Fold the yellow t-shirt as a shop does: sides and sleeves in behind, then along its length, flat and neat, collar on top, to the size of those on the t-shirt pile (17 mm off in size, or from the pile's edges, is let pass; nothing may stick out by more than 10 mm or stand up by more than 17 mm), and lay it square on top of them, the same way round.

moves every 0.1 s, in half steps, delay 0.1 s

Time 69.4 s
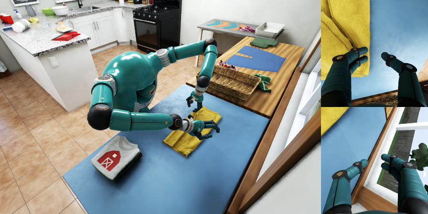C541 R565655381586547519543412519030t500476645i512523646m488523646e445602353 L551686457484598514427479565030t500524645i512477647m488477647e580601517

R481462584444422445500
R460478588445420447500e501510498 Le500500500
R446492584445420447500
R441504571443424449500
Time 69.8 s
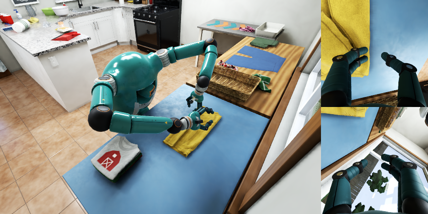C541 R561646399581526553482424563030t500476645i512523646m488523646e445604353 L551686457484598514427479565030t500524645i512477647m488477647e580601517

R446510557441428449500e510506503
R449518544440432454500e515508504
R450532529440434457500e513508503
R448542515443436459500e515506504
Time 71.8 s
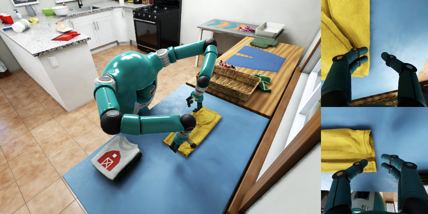C541 R522679376489598519434507425030t500476645i512523646m488523646e454611355 L551686457484598514427479565030t500524645i512477647m488477647e580601516

R547484501493504487500
R541484512498508486500
R527490511500506490500
R512496507
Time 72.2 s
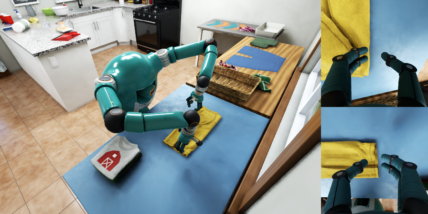C541 R530676374497599512434507425030t500476645i512523646m488523646e457610356 L551686457484598514427479565030t500524645i512477647m488477647e580601516

hold
hold
hold
Rt500502500m500499500 L498494496500486497500t500499500i500502500m500502500
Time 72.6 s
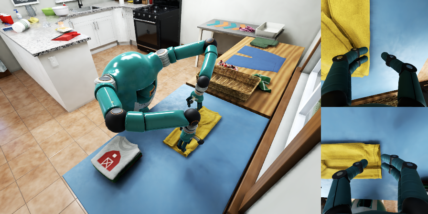C541 R531676375499599512433508426030t500476645i512523646m488523646e458610356 L551686457484598514427479565030t500524645i512477647m488477647e580601516

R498502499t500508498i500495499m500494499 L496488495499470494500t500493498i500505498m500506498
R500504500t500503500i500499500m500498500 L495486494498462493500t500498500i500502500m500502500
R500504500t500508497i500493498m500493498 L495486494498458493500t500493498i500506498m500506498
R500504500t500497501i500500501m500501501 L494486491499456492500t500502501i500499501m500498501
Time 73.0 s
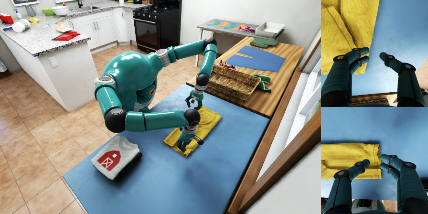C541 R531676375499599512433508426023t500480645i512521646m488520646e458610356 L550684456485598510414482548023t500521644i512480646m488480646e580600518

R500504500t500497501 L493486490499454492500e496482502
R500504500m500503501 L491486488499454492500m500497501e495482496
R500504500 L491486488499450492500e495484494
R500504500 L491486486499448492500e496488492
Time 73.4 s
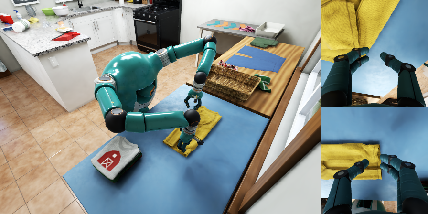C541 R531677375499599512433508426025t500478645i512520647m488521647e458610356 L549681453489599505402488516025t500522645i512480647m488479647e579597518

R500504500 L489486484497446490500e494484488
R500504500 L488488483497444490500e493482482
R500504500 L486486482497442490500
R500506500 L485490481499442492500
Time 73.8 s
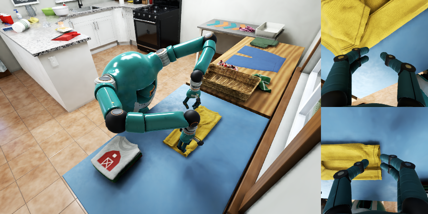C541 R531678375499599512433509426026t500478645i512521647m488521647e458611356 L547678450495600500403496476026t500522645i512479647m488479647e578593515

R500506500 L486490479500440493500
R500504500 L485492476500436497500
R500504500500500497500 L483492472498434499500e490482467
R500506500 L482492471500434500500
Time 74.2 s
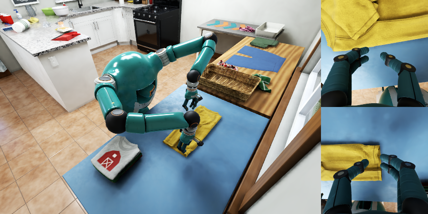C541 R531679375499599512433509426026t500478645i512521647m488521647e458611356 L544676445500600499423499436026t500522645i512479647m488479647e577591509

R500506500 L479492469500434500500
R500506500 L478492466500432500500
R500506500 L477494465499432502500e484486458
R500504500 L475494463499432502500e480484454
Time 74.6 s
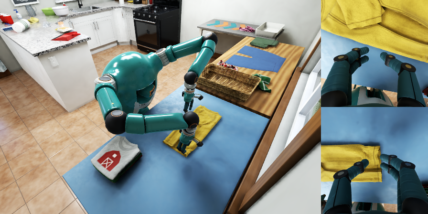C541 R531680375500599512433509426026t500478645i512521647m488521647e458612356 L538674437500600500469500405026t500522645i512479647m488479647e573587498

R500504500 L474496462500432500500e480484454
R500506500 L475496463500432500500e478486456
R500506500 L474498462500430500500
R500506500 L472500461499430502500
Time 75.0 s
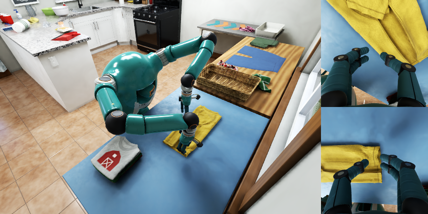C541 R531681375500599512433509426026t500478645i512521647m488521647e458613356 L533674430500600500513500401026t500522645i512479647m488479647e570584491

R500504500 L472500458497430500500
R500504500 L472502458500430500500
R500504500 L470504457500430500500e465488450
R500506500 L468504456500430500500e462488451
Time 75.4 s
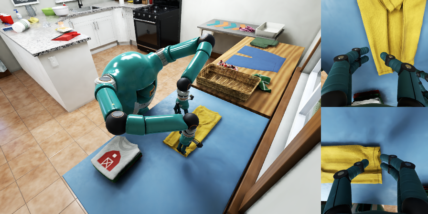C541 R531682375500599512433509426026t500478645i512521647m488521647e458613356 L527674421500600500561500421026t500522645i512479647m488479647e564583480

R500506500 L470504454498432499500e462492454
R500506500 L472506458499434502500e463496456
R500506500 L473506459499434502500
R500504500498502499500 L474506462498436499500
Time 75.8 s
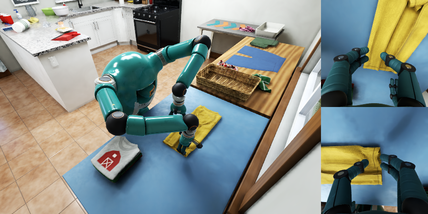C541 R531684375500599512433509426026t500478645i512521647m488521647e458614356 L521675412500600500592500460026t500522645i512479647m488479647e556581470

R500506500 L474508465498438499500
R500504500500500500500 L476510466498444496500
R500504500 L477514467496448495500
R500504500 L478516473498450493500
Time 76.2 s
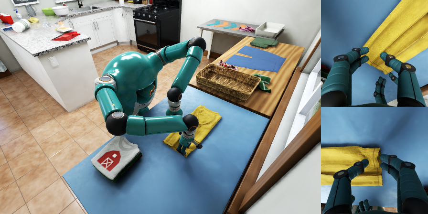C541 R532684375501599512433509426026t500478645i512521647m488521647e458614356 L515677404503600500600497503026t500522645i512479647m488479647e548581462

R500504500 L479518474498452493500
R499504502 L479520474496454495500
R500504500 L481520475498456496500
R500504500 L484522478499458494500
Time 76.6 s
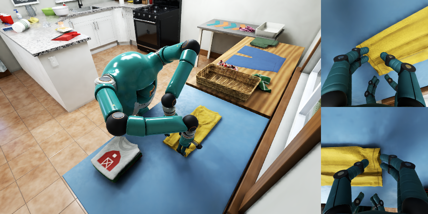C541 R531685375501599512433509426026t500478645i512521647m488521647e458615356 L511681399507600500593493537026t500522645i512479647m488479647e539581455

R500504500 L486522479499460494500
R500504500 L485520481498462496500
L487518485498468496500
L492512491497482498500
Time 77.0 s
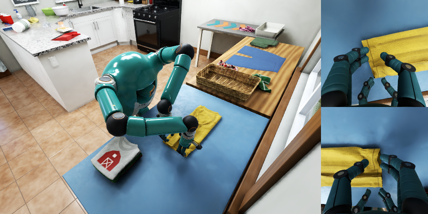C541 R531686375501599512433509426026t500478645i512521647m488521647e458615356 L508686394510599502577490563026t500522645i512479647m488479647e531584449

L498504496498494499500
hold
hold
R500504503498500499500 L500504500
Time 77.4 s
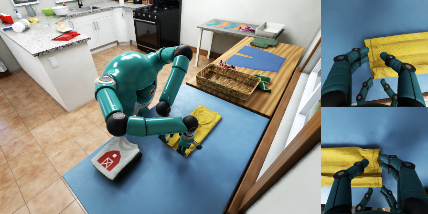C541 R532686375501599512433509426026t500478645i512521647m488521647e458615356 L507687393511599502574490567026t500522645i512479647m488479647e529585447

R500508503498498499500 L500510500502498501500
R500512503498498499500 L498514499502496501500
R500514503498498496500 L498514499502496501500
R500514503498498496500 L497512498500498503500
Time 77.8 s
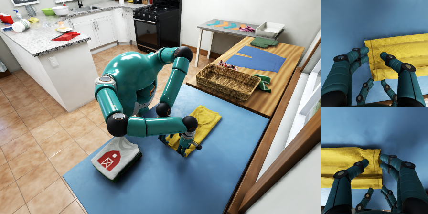C541 R532688376502599510434509426026t500478645i512521647m488521647e458616356 L507689393511599503573490568026t500522645i512479647m488479647e528587447

R499514502498498499500 L497512498500498503500
R500512503498498499500 L498512499502498501500
R500510503 L498512499502498501500
R502506501498498499500
